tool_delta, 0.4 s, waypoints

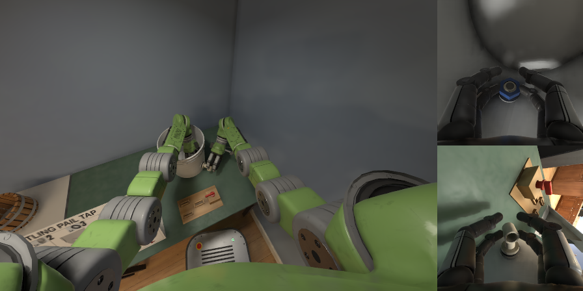R -34 743 375, -32 71 -63, -29 -71 -65, 22, tips 18 -19 146, 18 19 147, -18 19 146, -18 -20 147. L -126 748 412, 24 89 -40, 37 30 88, 27, tips 18 21 147, 18 -21 146, -18 -23 147, -18 23 147. Base. Camera 814, 0 82 58, 100 0 0

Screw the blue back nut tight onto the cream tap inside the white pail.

R500500498510500500529t500486500i500514500m500514500r500488498 L501501500500500500501t500500500i500500500m500537482r500463482 B500500500
